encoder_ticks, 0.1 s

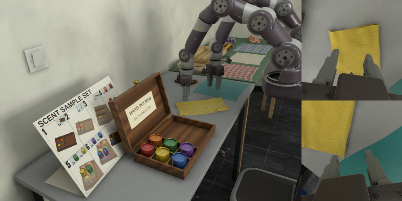R joints -30 39 14 102 1 24 -35, 402 7 82, 0 0 -100, 90 -44 0, 51. L joints 0 42 14 95 0 28 18, 484 191 84, 1 0 -100, 31 -95 1, 50. Torso joints 726. Base. Camera -5 1253 650, 50 -74 -45, -85 -53 -6
1710,2495,2210,3211,2054,2323,1651,51,2051,2522,2211,3128,2050,2369,2251,50,726,0,0,2048

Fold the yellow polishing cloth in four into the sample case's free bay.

1715,2506,2204,3192,2047,2334,1550,51,2081,2487,2233,3177,2051,2336,2112,50,726,0,0,2048
